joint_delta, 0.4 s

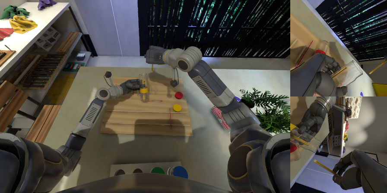R joints 35 55 -65 101 47 -53 -56, 593 -42 280, 82 -1 -57, 4 100 4, 2, tips 15 38 124, 24 54 126, 6 55 125, -10 43 56, -22 42 51. L joints 56 23 -74 86 80 -42 51, 526 14 148, 4 -100 -1, -86 -4 50, 41, tips 15 -18 124, 21 -74 125, 4 -74 126, -13 -75 122, -27 -70 109. Torso joints 571. Base. Head 0 57. Camera 103 0 669, 54 0 -84, 0 -100 0

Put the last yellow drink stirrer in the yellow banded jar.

R413488500476391526559498t501512496i498493497m500495498r500500500l501500500 L500500500501499500501485t502462487i500521495m501512497r500505499l500501500 B500500500 E500499
